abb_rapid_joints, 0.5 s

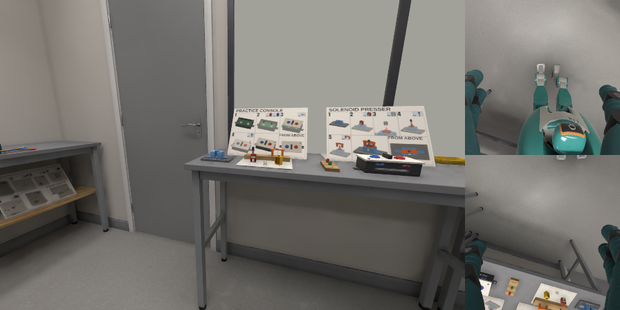R joints 126 85 -74 95 -60 115 135, 402 -309 375, 0 0 -100, 0 100 0, 126, tips 0 -75 146, 12 74 147, -12 74 147. L joints 123 52 -61 85 -64 115 -20, 428 101 378, 0 0 -100, 0 -100 0, 126, tips 0 75 145, 12 -74 147, -12 -74 147. Torso joints 463. Base. Head -7 11. Camera 200 -12 206, 97 -12 -20, -13 -99 0
T_ROB_R: MoveAbsJ [126.4,84.5,-74.1,95.1,-60.4,115.0,135.5], vmax, fine, tool0;
T_ROB_R: g_MoveTo 126.1;
T_ROB_R: Set_thumb [0.0,-74.9,145.6];
T_ROB_R: Set_index [11.5,73.6,146.7];
T_ROB_R: Set_middle [-11.5,73.6,146.7];
T_ROB_L: MoveAbsJ [123.1,51.9,-60.6,85.3,-64.4,115.3,-20.0], vmax, fine, tool0;
T_ROB_L: g_MoveTo 126.1;
T_ROB_L: Set_thumb [0.0,75.1,145.5];
T_ROB_L: Set_index [11.5,-74.0,146.6];
T_ROB_L: Set_middle [-11.5,-74.0,146.6];
Set_torso [463.2];
Set_base [0.0,0.0,0.0];
Set_head [-7.2,11.4];

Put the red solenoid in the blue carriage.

T_ROB_R: MoveAbsJ [126.3,84.3,-74.2,94.7,-60.7,114.9,135.1], vmax, fine, tool0;
T_ROB_L: MoveAbsJ [123.2,51.7,-60.7,84.8,-64.7,115.3,-20.4], vmax, fine, tool0;
Set_base [21.9,1.0,-1.0];
